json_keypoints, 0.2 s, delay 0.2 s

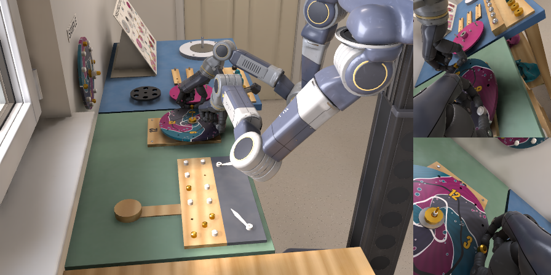R 480 -309 23, 0 0 -100, 99 11 0, 6, tips 19 32 106, 19 60 107, 7 45 62, -10 43 56, -22 41 51. L 388 -172 22, 0 0 -100, -40 92 0, 6, tips 18 -32 106, 18 -61 107, 6 -45 63, -10 -43 56, -22 -42 51. Base. Camera 358 1080 760, 4 -85 -52, -100 -5 -1
{"right": {"points": [480.0, -308.3, 142.7, 467.4, -310.0, 22.7, 493.3, -307.1, 22.7], "thumb": [18.8, 31.6, 106.1], "index": [18.7, 60.4, 107.4], "middle": [6.6, 44.9, 62.3], "ring": [-9.9, 42.8, 55.8], "little": [-21.7, 41.5, 51.3]}, "left": {"points": [387.4, -172.3, 141.7, 382.3, -160.7, 21.6, 392.7, -184.2, 21.7], "thumb": [17.8, -32.3, 105.9], "index": [18.3, -60.8, 107.0], "middle": [6.3, -45.1, 62.6], "ring": [-10.0, -42.7, 55.8], "little": [-21.9, -41.7, 50.7]}, "base": [0.0, 0.0, 0.000]}

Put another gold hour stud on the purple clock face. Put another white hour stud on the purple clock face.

{"right": {"points": [480.0, -307.8, 155.3, 464.5, -309.9, 35.3, 496.1, -306.3, 35.4], "thumb": [17.8, 27.8, 106.0], "index": [17.6, 65.4, 107.5], "middle": [6.6, 42.9, 69.4], "ring": [-9.9, 40.8, 62.0], "little": [-21.7, 40.5, 54.3]}, "left": {"points": [387.3, -170.7, 154.3, 381.0, -156.6, 34.2, 393.7, -185.5, 34.3], "thumb": [16.8, -28.3, 105.9], "index": [17.3, -64.8, 107.0], "middle": [6.3, -44.1, 68.6], "ring": [-10.0, -41.7, 59.8], "little": [-21.9, -40.7, 53.7]}, "base": [-0.1, -0.1, 0.000]}
